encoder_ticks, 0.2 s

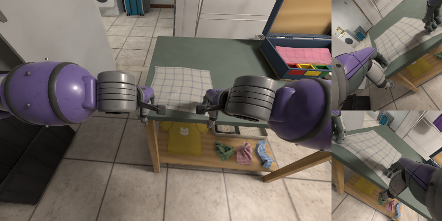R joints 99 48 -79 130 36 -86 77, 477 -109 15, 1 -1 -100, 100 6 1, 57, tips 15 11 125, 21 83 125, 4 82 125, -13 83 122. L joints 105 46 -87 131 37 -86 83, 470 92 15, 0 0 -100, -100 6 0, 57, tips 15 -11 124, 21 -83 125, 4 -83 125, -13 -84 122. Torso joints 322. Base. Head 5 52. Camera 189 7 395, 61 5 -79, 9 -100 0
3174,2599,1145,3531,2461,1075,2918,57,15,11,125,21,83,125,4,82,125,-13,83,122,3247,2569,1057,3538,2469,1075,2990,57,15,-11,124,21,-83,125,4,-83,125,-13,-84,122,322,0,0,2048,2105,2639

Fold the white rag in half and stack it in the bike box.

3169,2600,1144,3541,2459,1068,2925,55,15,10,125,21,83,125,4,79,125,-13,84,122,3243,2572,1057,3550,2468,1068,2996,55,15,-11,124,21,-82,125,4,-81,125,-13,-84,122,322,0,0,2048,2106,2639
